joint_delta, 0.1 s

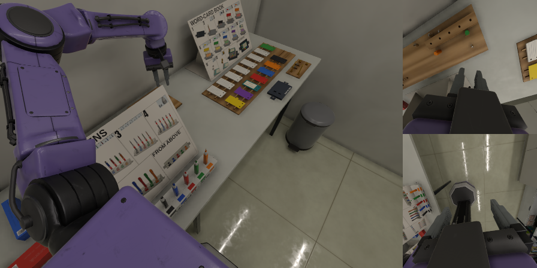R joints 170 40 42 113 -2 -107 80, 380 -188 416, 0 0 -100, 0 -100 0, 94. L joints 141 56 13 77 -33 -81 70, 515 528 180, 0 2 -100, 76 -64 -1, 26. Torso joints 767. Base. Head 36 54. Camera 109 43 673, 48 35 -81, 59 -81 0

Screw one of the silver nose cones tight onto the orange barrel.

R501500500499502498500500 L452520462421507550560500 B500500500 E499500
